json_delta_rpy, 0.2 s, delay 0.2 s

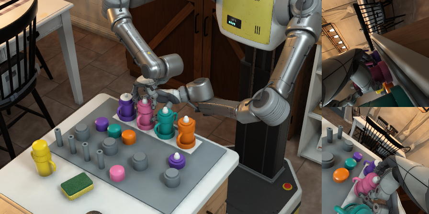R 549 -156 117, 1 0 -100, 1 -100 0, 50, tips 13 15 134, 26 82 136, 7 81 135, -11 46 61. L 545 -154 54, 94 -12 -32, 13 99 0, 50, tips 13 -17 134, 24 -83 135, 6 -84 135, -12 -84 131. Base. Camera 1700 909 1366, -59 -51 -63, -63 77 -3

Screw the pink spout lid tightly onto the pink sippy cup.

{"right": {"position": {"x": -0.1, "y": 0.3, "z": -1.4}, "rotation": {"roll": 0.0, "pitch": 0.2, "yaw": -22.9}, "grip": 0.33, "thumb": {"thumb_x": -0.9, "thumb_y": -5.3, "thumb_z": 4.0}, "index": {"index_x": 0.0, "index_y": 3.7, "index_z": 1.8}, "middle": {"middle_x": 0.7, "middle_y": 2.5, "middle_z": 1.7}}, "left": {"grip": 0.33, "thumb": {"thumb_x": -1.0, "thumb_y": 0.0, "thumb_z": -0.1}}}
